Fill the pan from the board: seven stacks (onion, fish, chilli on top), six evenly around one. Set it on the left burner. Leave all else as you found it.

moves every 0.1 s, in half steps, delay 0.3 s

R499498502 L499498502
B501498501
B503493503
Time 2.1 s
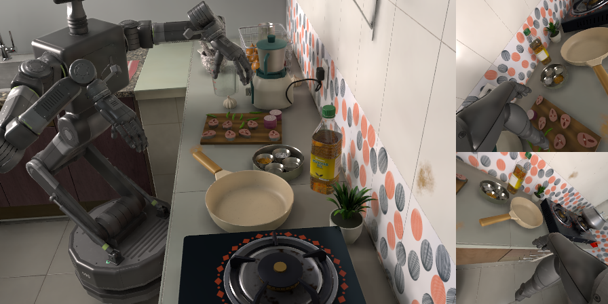C532 R418660526500600500585500448096t515488623i521606624m504606625r487607622l472604602e338648502 L492647595500600500414500552096t515512623i521394624m504394625r487393622l472396602e477631680

B506485506
B509477509
L496498494 B512470512
B515463514
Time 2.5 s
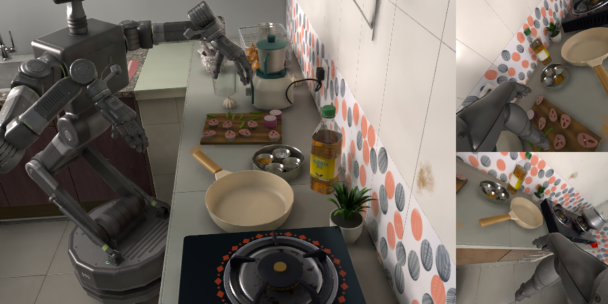C532 R419659525500600500586500449096t515488623i521606624m504606625r487607622l472604602e338648501 L493647594500600500414500551096t515512623i521394624m504394625r487393622l472396602e477631679

B518457517
B520451519
B522446521
B524441523
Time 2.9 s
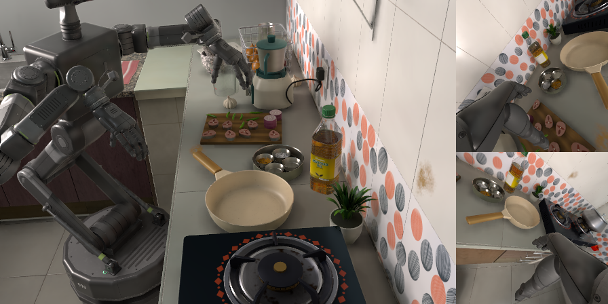C532 R420660513500600500588500452096t515488623i521606624m504606625r487607622l472604602e340648487 L492647584500600500412500548096t515512623i521394624m504394625r487393622l472396602e473631670

B526438525
B527436526
B528434526
B529433526
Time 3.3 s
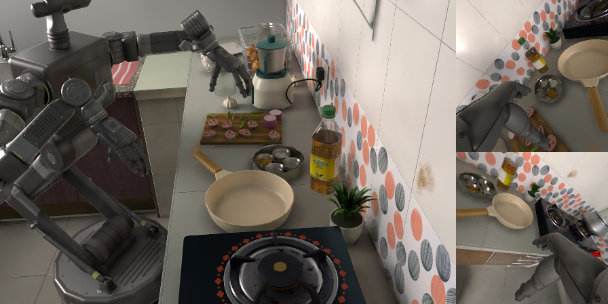C532 R425660492500600500590500457096t515488623i521606624m504606625r487607622l472604602e346648463 L491647568500600500409500542096t515512623i521394624m504394625r487393622l472396602e467631653

B529433526
B528434526
B527436526
B526438525
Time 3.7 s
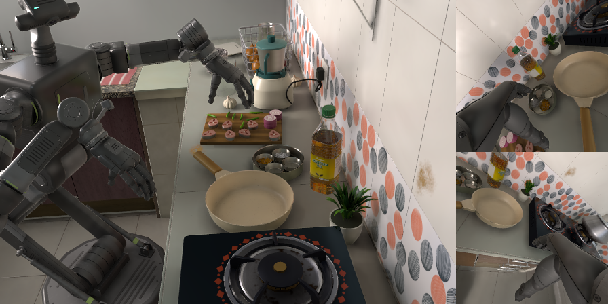C532 R431660470500600500593500464096t515488623i521606624m504606625r487607622l472604602e355648432 L492647551500600500407500536096t515512623i521394624m504394625r487393622l472396602e462631631

B524441524
B523445522
B521450520
B519455517
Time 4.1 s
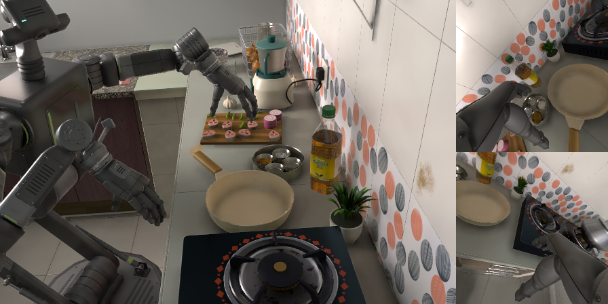C532 R440660444500600500596500472096t515488623i521606624m504606625r487607622l472604602e367648403 L494647529500600500404500528096t515512623i521394624m504394625r487393622l472396602e458631610

B516461515
B513468513
B510475510
B507483507
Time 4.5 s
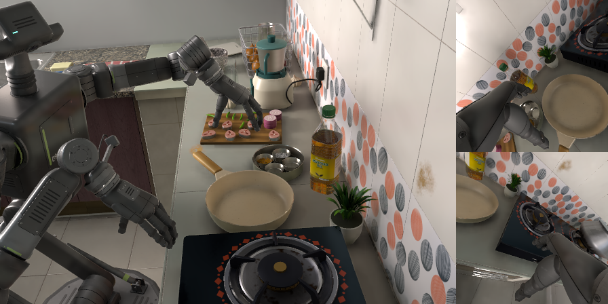C532 R448660426500600500597500477096t515488623i521606624m504606625r487607622l472604602e378648381 L497647515500600500403500522096t515512623i521394624m504394625r487393622l472396602e456631593

B504490504
hold
hold
hold
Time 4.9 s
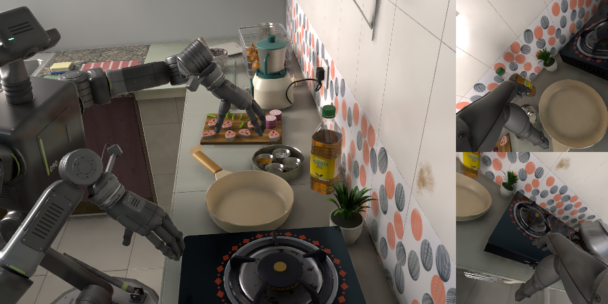C532 R452660419500600500598500480096t515488623i521606624m504606625r487607622l472604602e384648369 L498647508500600500402500520096t515512623i521394624m504394625r487393622l472396602e455631584

hold
hold
hold
Li499500500m500513500r500505501
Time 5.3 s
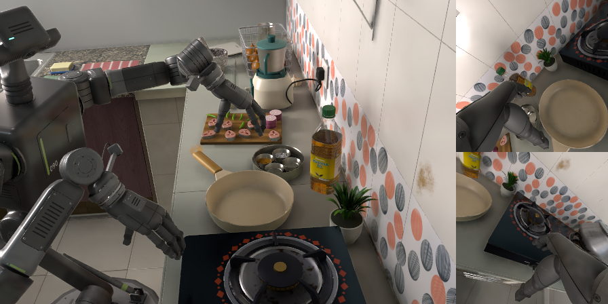C532 R452660419500600500598500480096t515488623i521606624m504606625r487607622l472604602e384648369 L498646509500600500402500520096t515512623i521394624m504394625r487393622l472396602e455631583

Li497500500m500539491r500528499l501515506
Li495500500m501556468r501560478l505546502
Li495500500m502545454r502558452l507563477
Lm502521461r504532448l506545454
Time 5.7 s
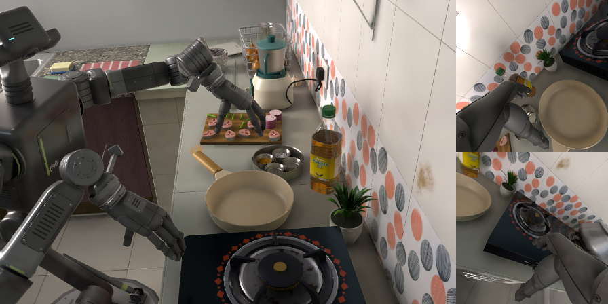C532 R452660418500600500598500480096t515488623i521606624m504606625r487607622l472604602e384648368 L498647508500600500402500520096t515512623i521394624m504397625r488394622l472396602e455631583

Lr502506468l503516461
Ll501501482
Lr500500498l500499493
Lr500500499
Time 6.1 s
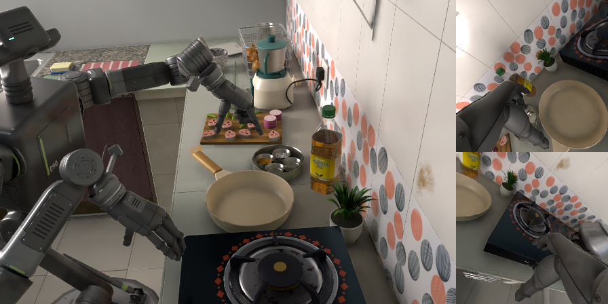C532 R452660419500600500598500480096t515488623i521606624m504606625r487607622l472604602e384648368 L498647508500600500402500520072t515512623i515395624m506456578r490460572l479463572e455631583

hold
hold
hold
hold
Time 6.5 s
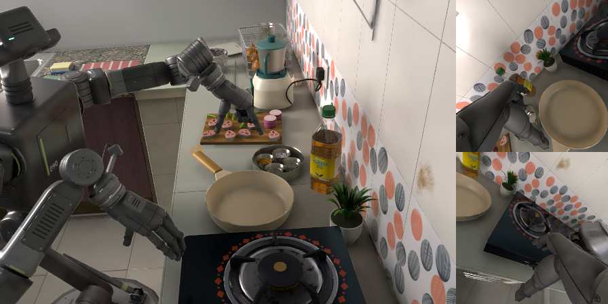C532 R452660419500600500598500480096t515488623i521606624m504606625r487607622l472604602e384648368 L498647508500600500402500520072t515512623i515395624m506456575r490460566l478461560e455631583

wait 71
L504506525500498500500t500498501i500506502
L511516550500496500500t500493502i500513502
L518526578500496500500t500488501i500516501
L522530592500494500500t500487501i500511500
L524534599500494500500i500508500
L524534599500494500500
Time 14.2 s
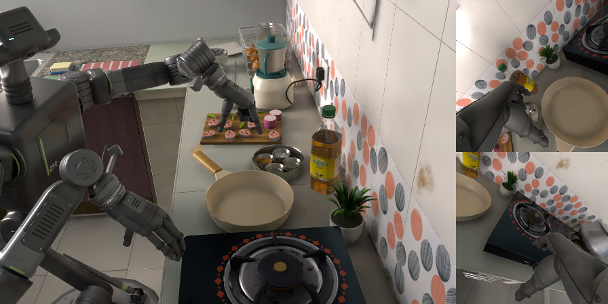C532 R452660418500600500598500480096t515488623i521606624m504606625r487607622l472604602e384648368 L500649515500600500402500518063t515508624i515405626m506456575r490460566l478461560e454632587

L524534597498492499500t500496498e454512563
L526534597500492500500t500502500i500500499e453508558
L526534599500494500500t500491500i501512499m500500498r500500499l501500498
L524534597501494498500t500499500i500501500m500500499r499500500l501500500
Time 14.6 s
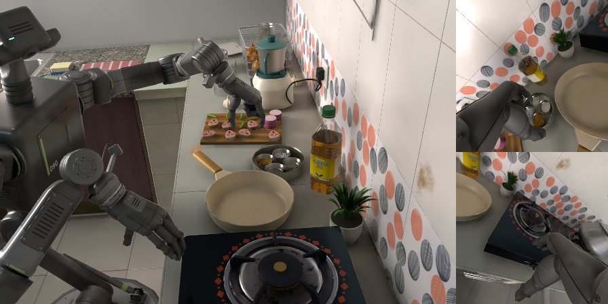C532 R452660419500600500598500480096t515488623i521606624m504606625r487607622l472604602e384648368 L506656535500600500401500514046t515496625i515415626m506456575r490460566l478461560e446637600

L524534599501492498500t500498499
L524534599500492500500t500500499i500498500m500500501r500500501
L524534597500492500500t500498500i500498500
L524534597500494500500t500498500
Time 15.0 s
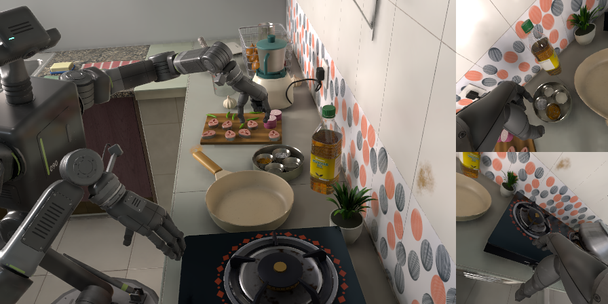C532 R452660419500600500598500480096t515488623i521606624m504606625r487607622l472604602e384648368 L511663552500600500400500509037t515491625i516422625m506456573r490460565l479461559e436639611

L524534597501494498500
L524534599501492498500
L523534594500492500500e480496515
L525534595500494500500
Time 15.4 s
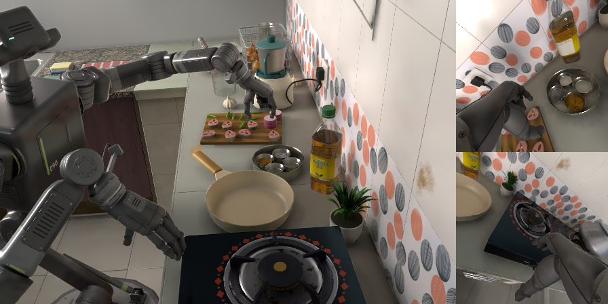C532 R452660419500600500598500480096t515488623i521606624m504606625r487607622l472604602e384648368 L516671573499600500400500504039t515491624i515417626m506456574r490460566l479461560e429640618

L525538595501494498500
L521540587501494498500
L516536571501494498500
L511530548
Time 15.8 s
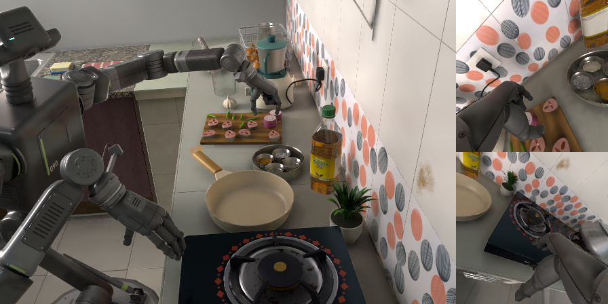C532 R452660419500600500598500480096t515488623i521606624m504606625r487607622l472604602e384648368 L522679596499600499400499499039t515490624i515417626m506456574r490460566l479461560e424640621

L504518525502498501500
L500506506502498501500
hold
hold
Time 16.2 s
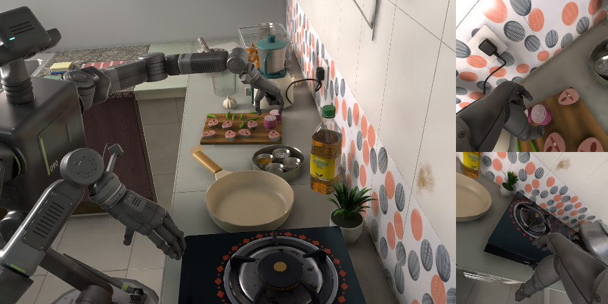C532 R452660419500600500598500480096t515488623i521606624m504606625r487607622l472604602e384648368 L526687609500600499400500496039t515490624i515417626m506456574r490460566l479461560e424642621

hold
hold
L496494499
L496492499
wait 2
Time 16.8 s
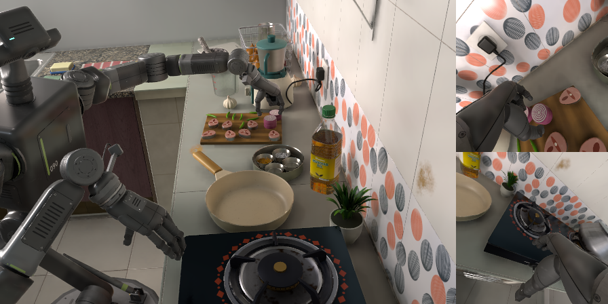C532 R452660419500600500598500480096t515488623i521606624m504606625r487607622l472604602e384648368 L526688609500600500400500495039t515490624i515417626m506456574r490460566l479461560e424643620

hold
L499514497t500495500i500505500
L501530498
R498498499 L500530500
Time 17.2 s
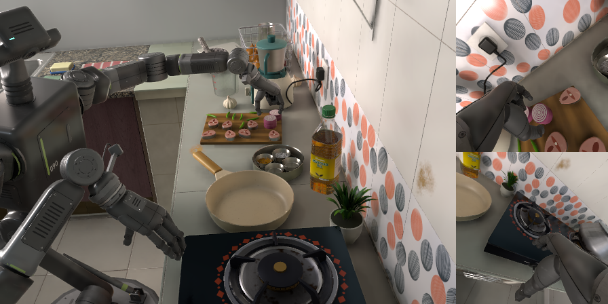C532 R452660419500600500598500480096t515488623i521606624m504606625r487607622l472604602e384648368 L526687609500600500400500495039t515490624i515417626m506456574r490460566l479461560e424642620

L500514500t500496500i500505500
L498502499i500505500
Lt500497500i500505500
Lt500499500i500502500
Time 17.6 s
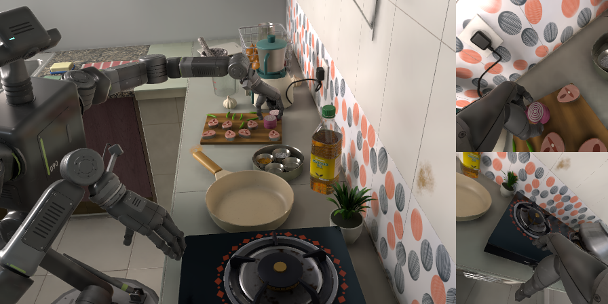C532 R452660419500600500598500480096t515488623i521606624m504606625r487607622l472604602e384648368 L526692609500600500400500495032t515486624i515422626m506456574r490460566l479461560e424644620

L498496499498500499500t500497500i500504500m500500498r500500498l500500498
L498490499i500503499m500500497r500500497
L498480499t500495499i500505499m500500497r500500497l500500497
L497462497m500500497r500500497
L496450499r500499498l500499498
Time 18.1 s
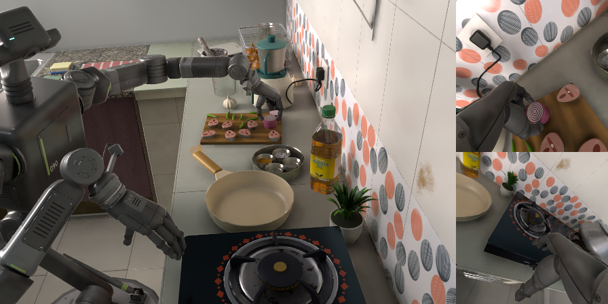C532 R452660419500600500598500480096t515488623i521606624m504606625r487607622l472604602e385648369 L526693609500600500400500495029t515484624i515425626m506456574r490460566l479461560e424644620

L498462499t500496500
L498482499
hold
hold
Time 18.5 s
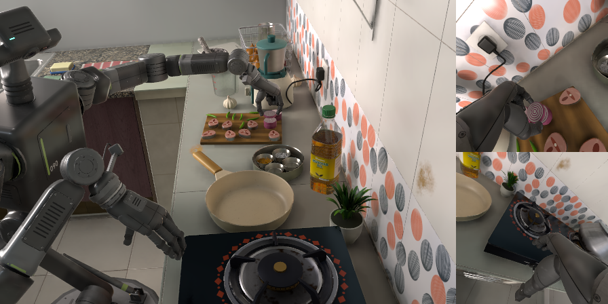C532 R452660419500600500598500480096t515488623i521606624m504606625r487607622l472604602e385648369 L526686609500600499400500495027t515483624i515426625m506456570r490459562l479461556e424643620

L492494468500506500500
L486490434500510500500
L481488407500512500500
L478488396502514501500e503496497
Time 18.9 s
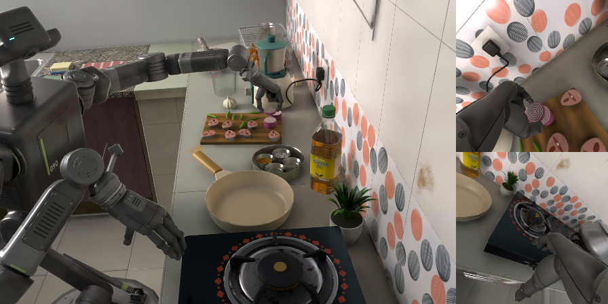C532 R452660419500600500598500480096t515488623i521606624m504606625r487607622l472604602e385648369 L526685609500600499400500495027t515483624i515426625m506456570r490459562l478460556e425642620

L476490389500516500500
L476492389500516500500
L474496390500514500500
L476496391500514500500
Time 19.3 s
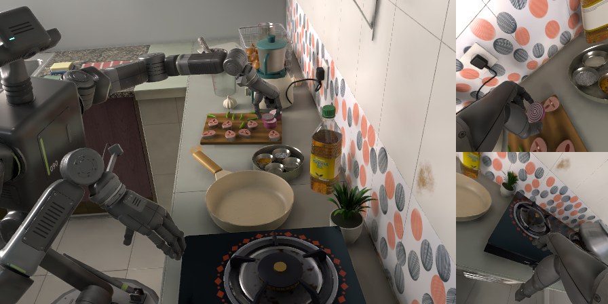C532 R452660419500600500598500480096t515488623i521606624m504606625r487607622l472604602e385648369 L523683593500600500400500503027t515483624i515426625m506456570r490459562l478460556e425642620

L476496391500514500500
L478496389500514500500
L478496389498514499500e534508467
L476498389498516499500e538506462
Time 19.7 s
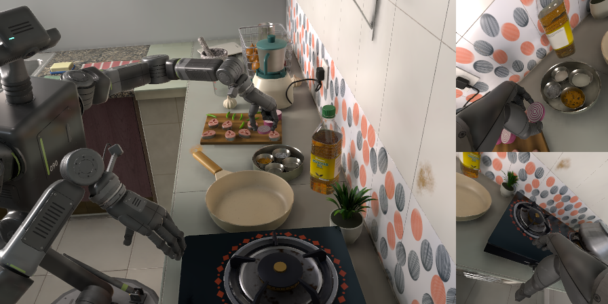C532 R452660419500600500598500480096t515488623i521606624m504606625r487607622l472604602e384648369 L519682573500600500401500513027t515483624i515426625m506456570r490459562l478460556e429644617

L476496391500516500500
L475498392500514500500
L477498391500514500500
L477502391500514500500
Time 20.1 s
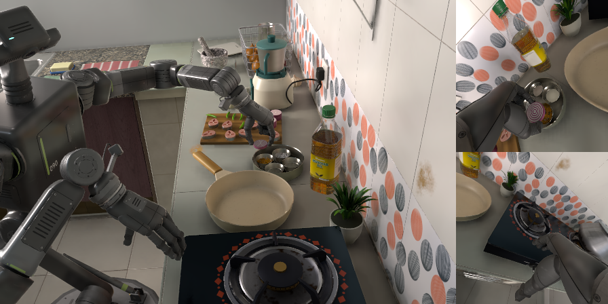C532 R452660419500600500598500480096t515488623i521606624m504606625r487607622l472604602e384648369 L515682550500600500403500523027t515483624i515426625m506456570r490459562l478460556e436646610

L477506391500514500500
L475514392498514499500e536512436
R497498501 L476524395500514500500e532514435
L479534404500514500500e526520435
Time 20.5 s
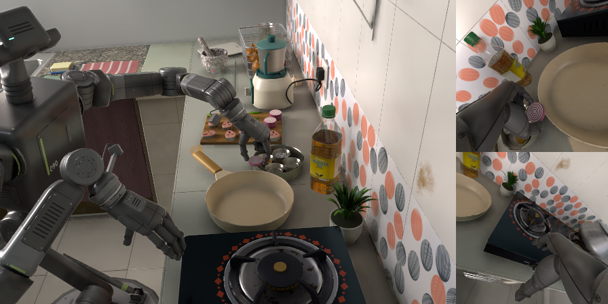C532 R452660419500600500598500480096t515488623i521606624m504606625r487607622l472604602e384648369 L510682527500600500406500533027t515483624i515426625m506456570r490459562l478460556e445649599

L482552420500512500500e514528446
L486566442498510499500
L491558470
L497542491
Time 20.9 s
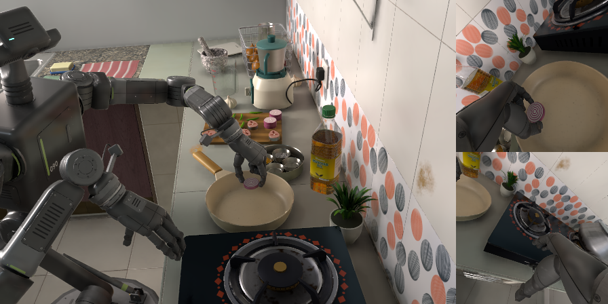C532 R452660419500600500598500480096t515488623i521606624m504606625r487607622l472604602e384648368 L505687505500600500409500542027t515483624i515426625m506456570r490459562l478460556e451652585

L500518500
hold
hold
hold
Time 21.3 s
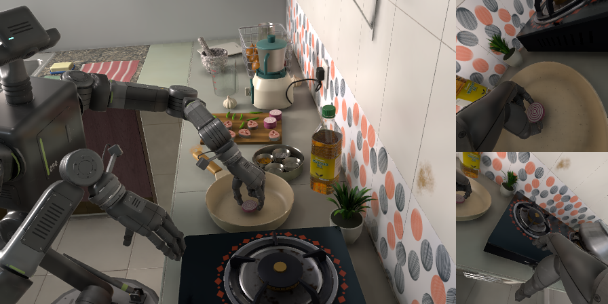C532 R452660419500600500598500480096t515488623i521606624m504606625r487607622l472604602e384647369 L503699494500600500412500547027t515483624i515426625m506456570r490459562l478460556e451658579

hold
L499498504
L500498506
hold
Lt499496500i501504500
L497498501
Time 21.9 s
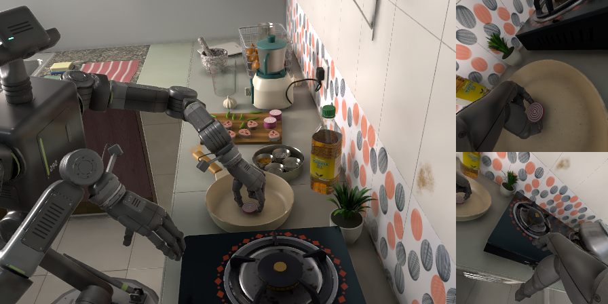C532 R452660419500600500598500480096t515488623i521606624m504606625r487607622l472604602e384647368 L503700494500600500412500547027t515483624i515426625m506456570r490459562l478460556e451658579

hold
L497500501t500498500i500502500
L499502502t501500500i499500500
L499502502t501501500i500499500
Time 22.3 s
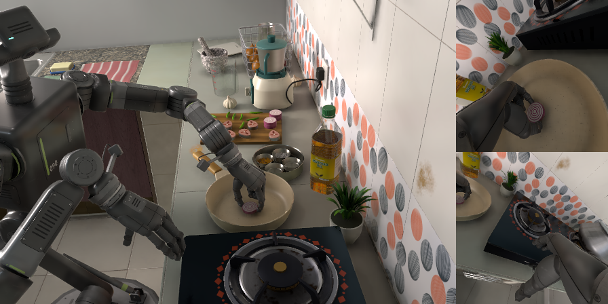C532 R452660419500600500598500480096t515488623i521606624m504606625r487607622l472604602e384647368 L503700495500600499412500547027t514483625i515427626m506456570r490459562l478460556e451658580

Lt501502500i500498500
Lt500503500i500497500
Lt500503500i500497500
L499488502t500506500i500491500m500500502r500500502l500500501
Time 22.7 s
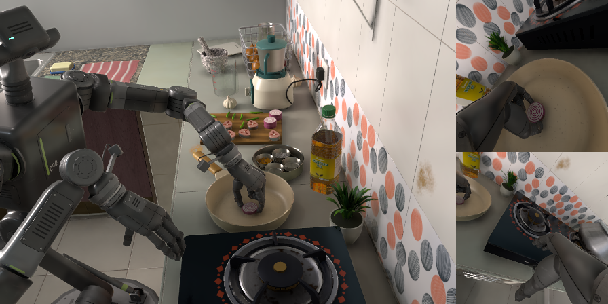C532 R452660419500600500598500480096t515488623i521606624m504606625r487607622l472604602e384647368 L503701495500600499412500547028t515484625i515425626m506456570r490459562l478460556e451659580

L499472504i500490499m500500503l500500502
L502450518500498500500i500494499m500500503r500501503
L505432542502494501500t500501500i500499500m500500502r500500502l500500502
L511432569500490500500i500501500m500500502r500500502
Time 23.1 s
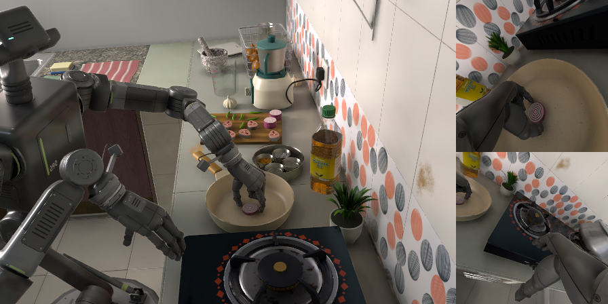C532 R452660419500600500598500480096t515488623i521606624m504606625r487607622l472604602e384647369 L503700495500600499412500547036t515489625i515419626m506456571r490459563l478460556e451659580

L516444590500488500500r500500501e484466560
L520466604500486500500i500501500l501501501
L522476611500486500500
L519488612500484500500
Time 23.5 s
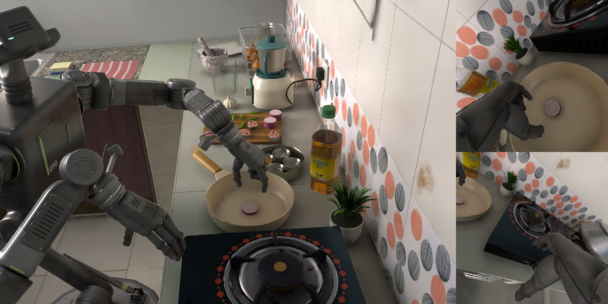C532 R452660419500600500598500480096t515488623i521606624m504606625r487607622l472604602e384647368 L505688505500600500410500543040t515491625i515416625m506456574r490459565l478460559e451653585

L519494612500484500500
L520498610500486500500
L521498613500486500500e459482552
L520500610500486500500
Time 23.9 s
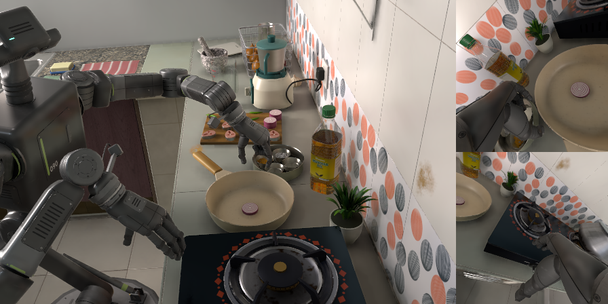C532 R452660419500600500598500480096t515488623i521606624m504606625r487607622l472604602e384648368 L510683527501600500406501533040t515491625i515416625m506456574r490460566l479461560e444649599

L520500610500486500500
L520502610500486500500
L520500610500486500500
L520500610502484501500
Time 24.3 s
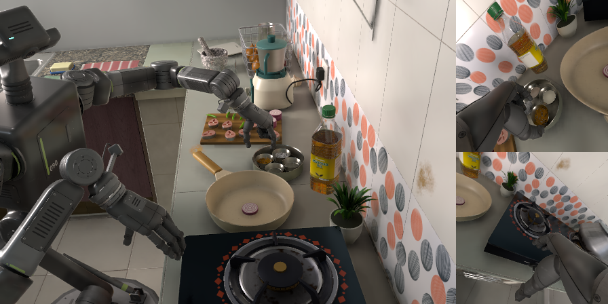C532 R452660419500600500598500480096t515488623i521606624m504606625r487607622l472604602e384647369 L514683547500600499403501524040t515491625i515416625m506456574r490460566l479461560e436646610

L521500608502484501500
L521500608501486498500
L520502610500486500500
L520504610500486500500e485488512
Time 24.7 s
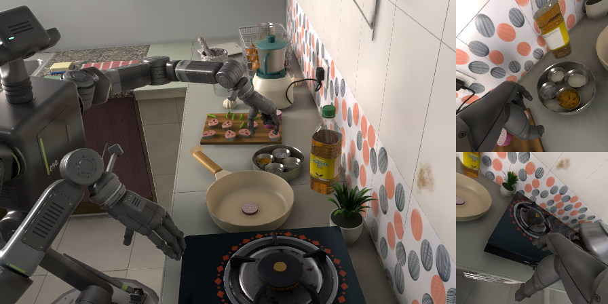C532 R452660419500600500598500480096t515488623i521606624m504606625r487607622l472604602e384647369 L519684573500600500401500512040t515491625i515416625m506456574r490460566l479461560e428644617

L519508608501484498500
L517514594501486498500
L512520571500490500500
L506516544502492501500
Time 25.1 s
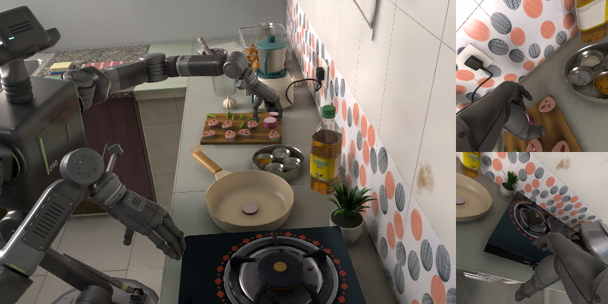C532 R452660419500600500598500480096t515488623i521606624m504606625r487607622l472604602e384648369 L524686596500600499400500502040t515491625i515416625m506456574r490460566l479461560e425643620

L501508517
hold
hold
hold
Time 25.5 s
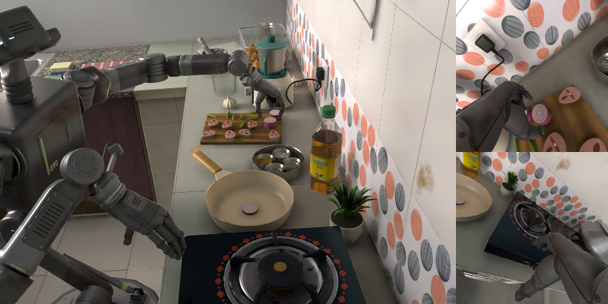C532 R452660419500600500598500480096t515488623i521606624m504606625r487607622l472604602e384648369 L526689609500600499400500496040t515491625i515416625m506456574r490460566l479461560e425643620

hold
hold
L499496496
L497496495
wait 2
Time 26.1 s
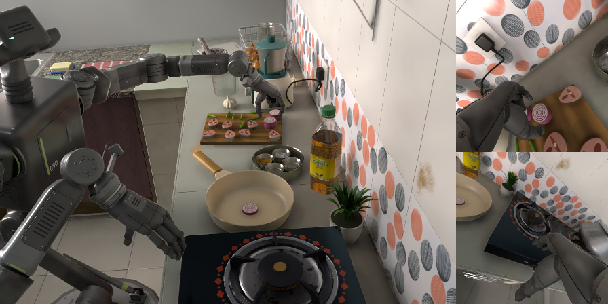C532 R452660419500600500598500480096t515488623i521606624m504606625r487607622l472604602e384648369 L526690610500600500400500495040t515491625i515416625m506456574r490460566l479461560e424643620

hold
L499512497t500497500i500505500
L499526497
L499526497t500497500i500505500
L498512499t500497500i500505500
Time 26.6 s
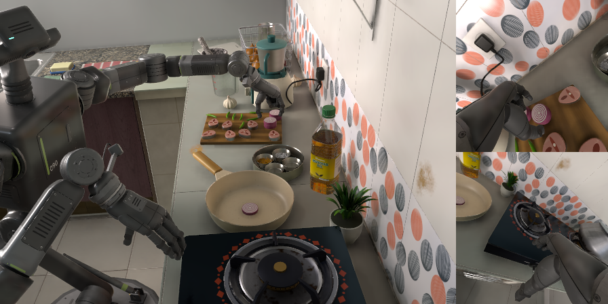C532 R452660419500600500598500480096t515488623i521606624m504606625r487607622l472604602e384648369 L526690609500600500400500495040t515491625i515416625m506456574r490460566l479461560e425643620

L498504499t500497500i500505500
Lt500497500i500505500
L498496499t500496500i500505500
L498494499t500495500i500501500
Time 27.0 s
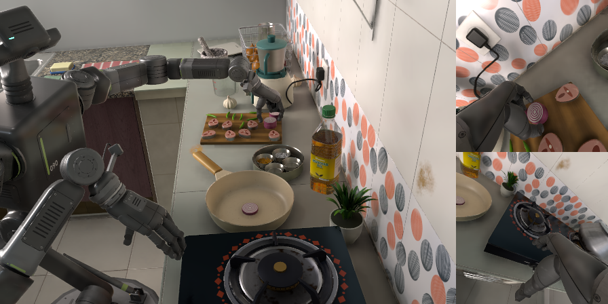C532 R452660419500600500598500480096t515488623i521606624m504606625r487607622l472604602e384648369 L526694609500600500400500495034t515488625i515422625m506456574r490460566l479461560e425645620

L498488499t500496499i500503499m500500499l500500499
L498478499t500497499m500500497r500500498l500500498
L496462499t500497499i500506499r500500497
L496452499i501505500m500500497l500499498
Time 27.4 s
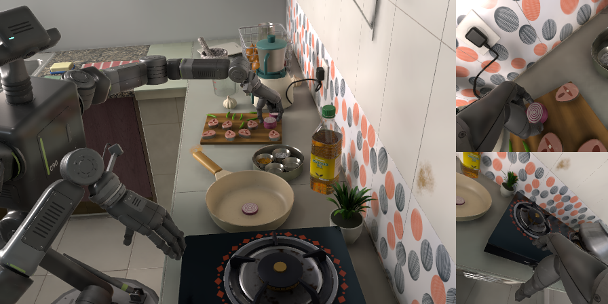C532 R452660419500600500598500480096t515488623i521606624m504606625r487607622l472604602e384648369 L526695609500600500400500495028t515484625i515426626m506456574r490460566l479461559e425645620

L498462499
Lm500500498r499499498l500500499
hold
hold
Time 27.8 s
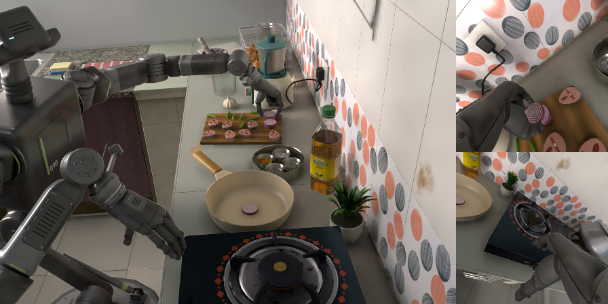C532 R452660419500600500598500480096t515488623i521606624m504606625r487607622l472604602e384648369 L526687609500600500400500495028t515484624i515427625m507456571r491460563l479460557e425643620

L490492467498506499500
L481488432498512499500
L475486405501516498500
L472488396503516499500e502494501
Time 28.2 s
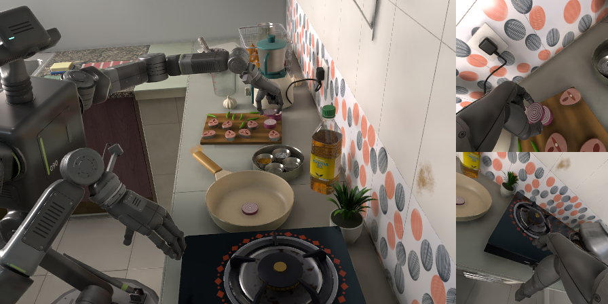C532 R452660419500600500598500480096t515488623i521606624m504606625r487607622l472604602e384648369 L526687609500600500400500495028t515484624i515427625m507456569r490459562l478460556e425643620

L470490389500516500500
L471490387499518502500
L470494389499518502500
L472494389500516500500
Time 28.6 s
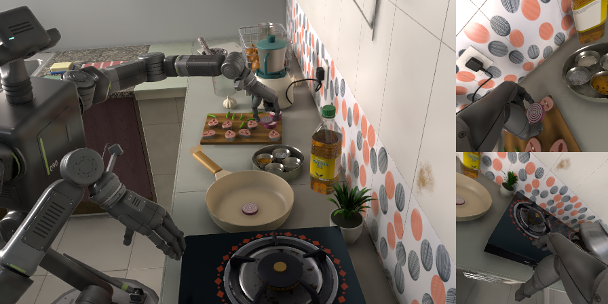C532 R452660419500600500598500480096t515488623i521606624m504606625r487607622l472604602e384648369 L522685592501600500400501505027t515484624i515428625m507456569r490459562l478460556e424642621

L472496389498514499500
L471496387498516499500
L470496389500516500500
L471494391500516500500t501496500l501500499e538508462
